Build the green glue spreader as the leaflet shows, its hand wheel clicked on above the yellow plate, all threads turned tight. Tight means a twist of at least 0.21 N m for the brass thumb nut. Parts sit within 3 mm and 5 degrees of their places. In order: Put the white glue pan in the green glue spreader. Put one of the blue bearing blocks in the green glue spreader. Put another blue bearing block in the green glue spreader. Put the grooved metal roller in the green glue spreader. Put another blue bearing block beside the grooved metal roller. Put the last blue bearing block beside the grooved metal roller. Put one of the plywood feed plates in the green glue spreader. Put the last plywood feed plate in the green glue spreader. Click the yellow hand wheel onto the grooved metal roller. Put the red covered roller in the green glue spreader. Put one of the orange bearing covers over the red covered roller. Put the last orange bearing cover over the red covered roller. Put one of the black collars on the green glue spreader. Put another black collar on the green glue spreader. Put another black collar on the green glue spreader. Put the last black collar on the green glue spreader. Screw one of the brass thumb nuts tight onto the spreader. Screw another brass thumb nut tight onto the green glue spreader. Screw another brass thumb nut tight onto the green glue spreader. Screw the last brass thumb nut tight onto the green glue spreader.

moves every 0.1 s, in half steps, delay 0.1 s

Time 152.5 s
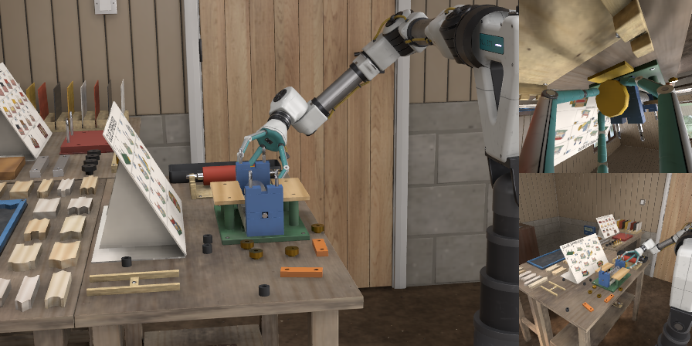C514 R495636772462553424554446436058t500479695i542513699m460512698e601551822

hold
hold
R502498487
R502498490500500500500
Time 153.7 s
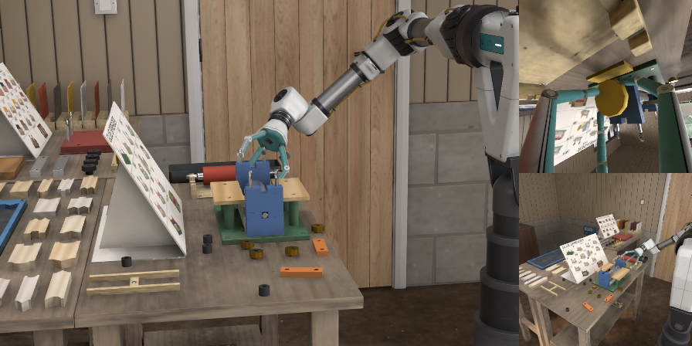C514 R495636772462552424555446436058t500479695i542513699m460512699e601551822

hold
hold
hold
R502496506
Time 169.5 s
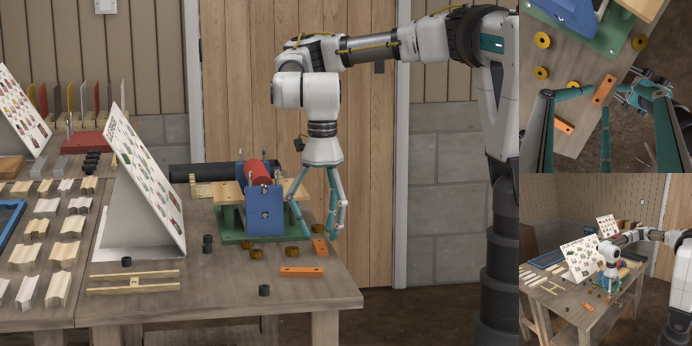C514 R533640677500600500600500506050t500469699i527516699m474516699e532560765

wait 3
R502500499
hold
hold
R503512500500502500500
R503526500
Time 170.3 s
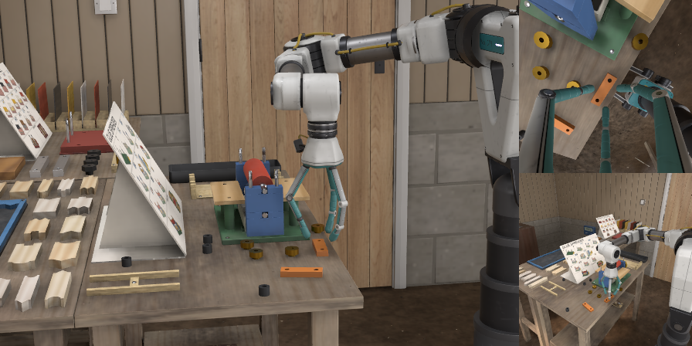C514 R533641677500600500600500506050t500469699i527516699m474516699e532560765

R503536500
R502536499500502500500
R502526496
R503514497
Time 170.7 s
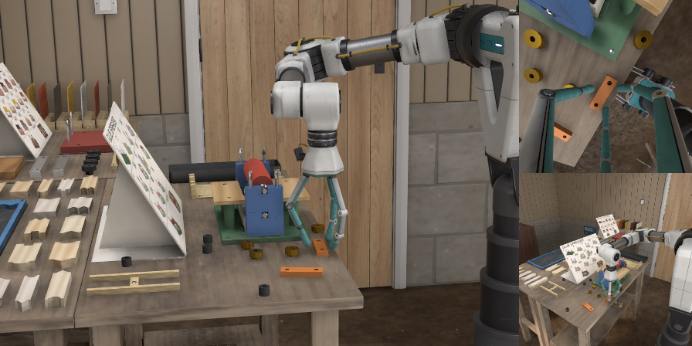C514 R533646678500600500600500504050t500469699i527516699m474516699e533563765

hold
Rt500502500i498499500m501499500
Rt500508500i493496500m506496500
Rt500511500i490495500m509494500
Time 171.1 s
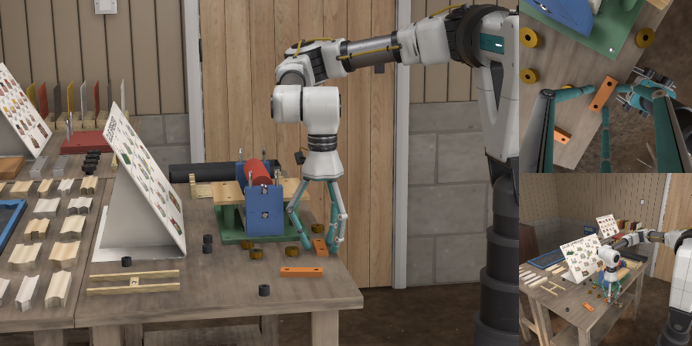C514 R533647678500600500600500504044t500472699i525514699m475514699e533563765

Rt500511500i490495500m509494500
Rt500503499i496498499m504498499
Rt500506497i493495497m507495497
Rt500511496i489491495m512491495
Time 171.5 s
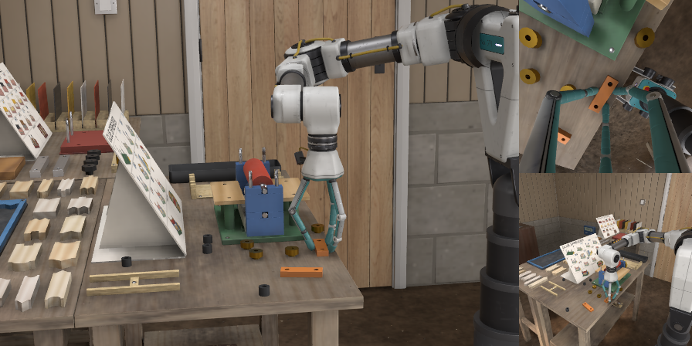C514 R533647678500600500600500504029t500477699i517511699m483511699e533563765

Rt500512497
Rt500513497i490492497m510492497
Ri495492498m504493498
Ri498492499m502492499
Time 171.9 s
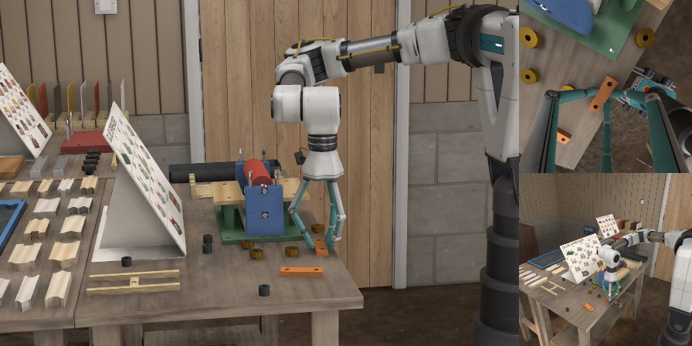C514 R533647678500600500600500504020t500478699i509510697m491510697e533563765

Ri500491499m501491499
hold
Ri499490498m501490498
hold
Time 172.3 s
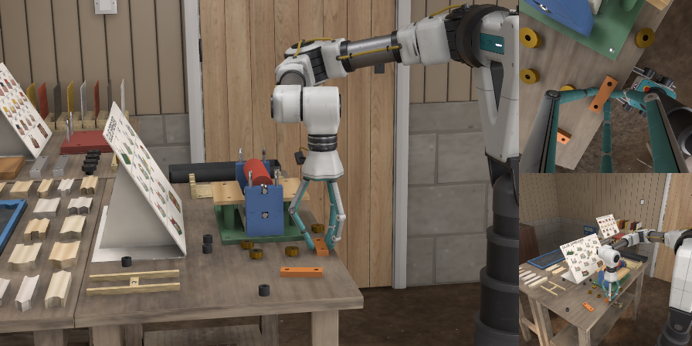C514 R533647678500600500600500504020t500478699i510509697m490510697e533563765

R502494499500498500500i500490498m500490498
R502474499500492500500
R502448499500480500500m499490499
R502416499498460501500
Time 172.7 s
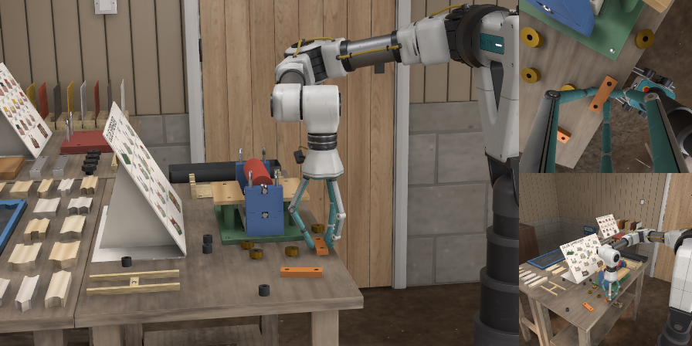C514 R533644678500600500600500508020t500477699i510509697m490509697e533562766

R503392497497438500500t500514496i501491499m498490499
R500378500497424500500t500513496i494494497m506494497
R495376504497414500500e502430520
R484384512498412501500
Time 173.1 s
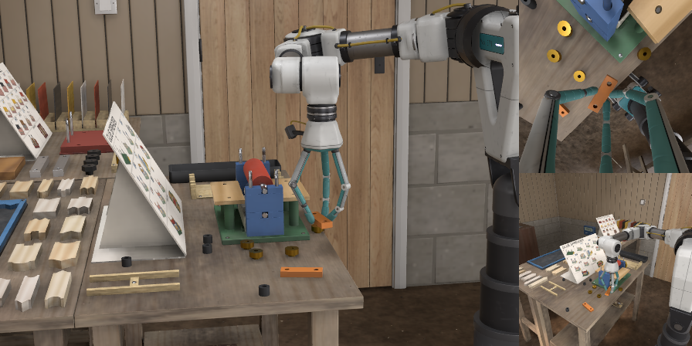C514 R533627678500600498591501542020t500478699i509510696m490510697e532553767

R470396521497410503500i496492498
R454412535497412503500
R439428546497410503500
R421444559497410503500
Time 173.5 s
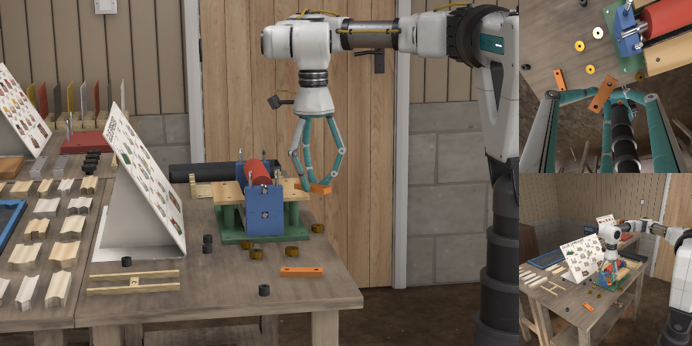C514 R527613682500600496561503579020t500478699i509510697m491510697e535545773

R411456565497410503500
R405464570498412504500
R405468570497416505500
R418474561497428505500
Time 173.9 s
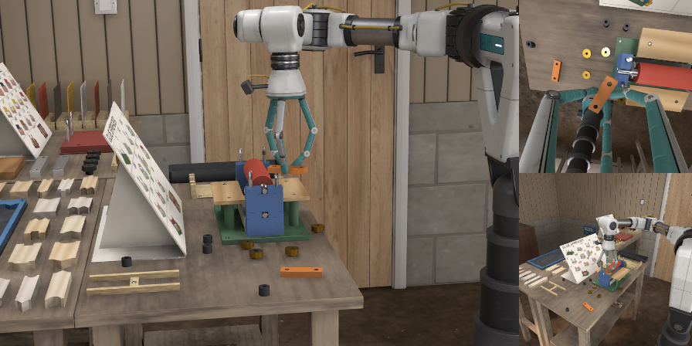C514 R512607693501600495519505598020t500478699i509510697m491510697e539544780

R436482548498442504500
R458496531500460503500
R475508517500476503500
R488510508
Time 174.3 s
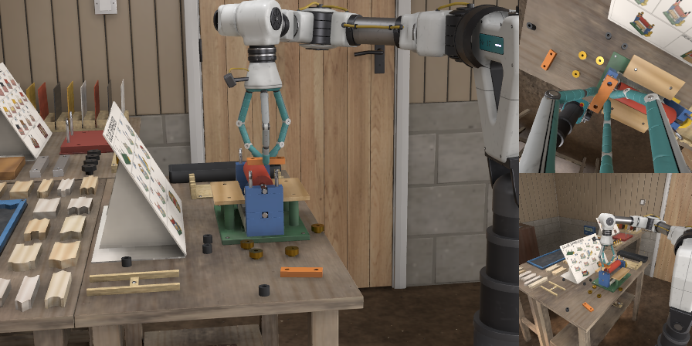C514 R504606699501600494492506600020t500478699i509510697m491510697e541544783

Ri495493498
R500502500501498502500
hold
R503498497
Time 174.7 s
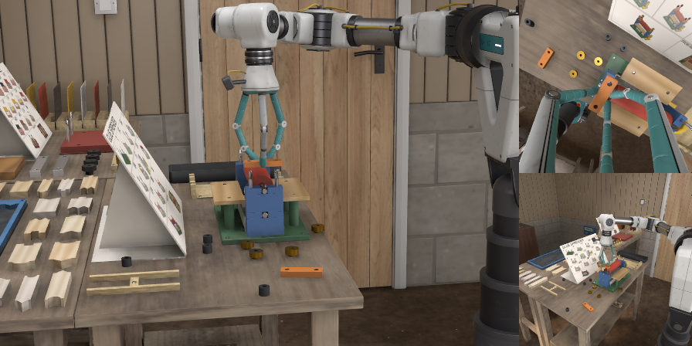C514 R503607700500600494490506599020t500478699i509510697m491510697e541544783

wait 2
R503498497
R505500496
R505504496501498502500
R505508496
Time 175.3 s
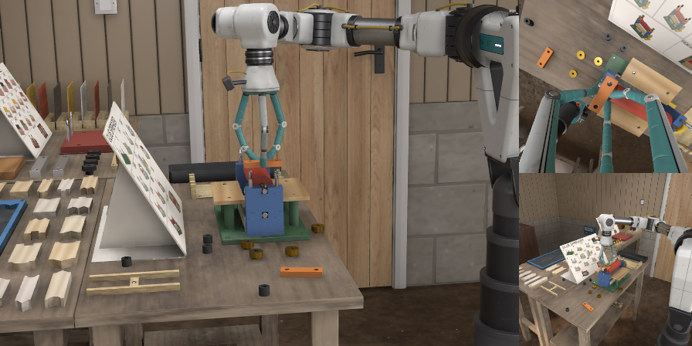C514 R503607700500600494490506599020t500478699i509510697m491510697e541545783

R503510497
R503512497
R504514499
R504514499
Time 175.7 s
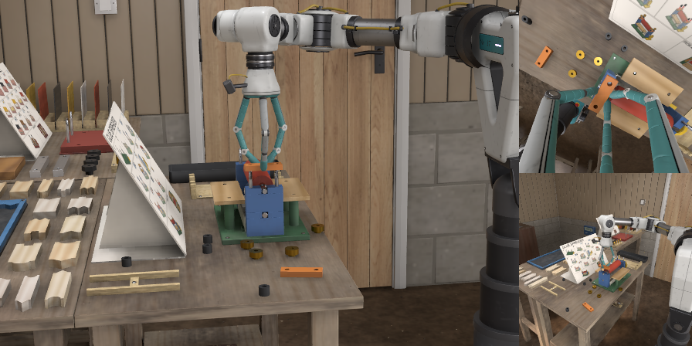C514 R503609699500600495489505599020t500478699i509510697m491510697e541545783

R503514500
R502512499
R502512499
R502512499
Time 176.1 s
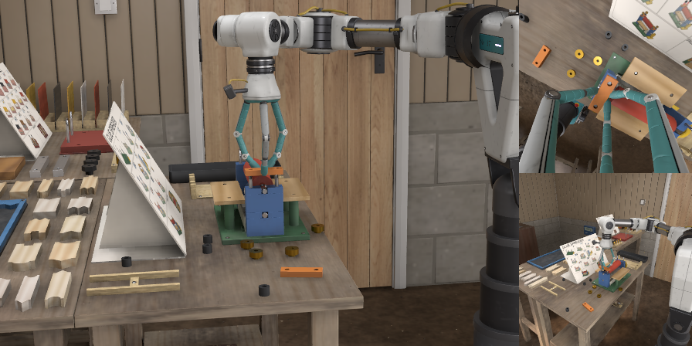C514 R503612700500600495489505599020t500478699i509510697m491510697e541546783

R502514499
R503514497
R503514497
R503514497e503500503
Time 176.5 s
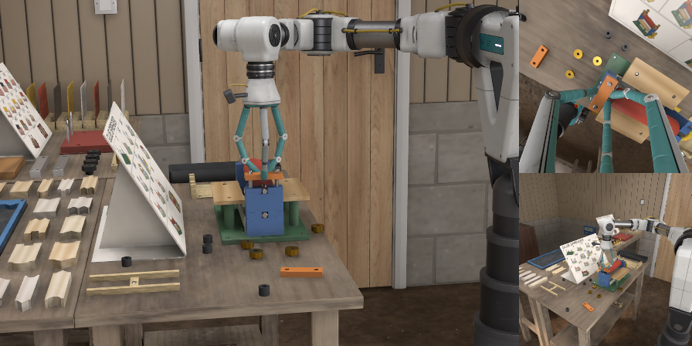C514 R503614700500600495489505599020t500478699i509510697m491510697e541548783

R503514497
R502512499
R502512499
R502512499
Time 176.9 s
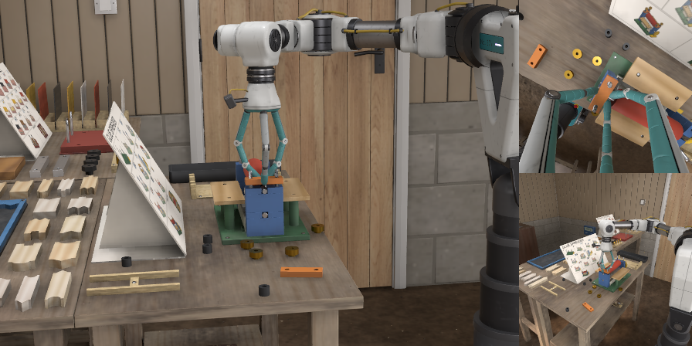C514 R503616699500600495489505599020t500478699i509510697m491510697e541547783

R503512497
hold
hold
hold
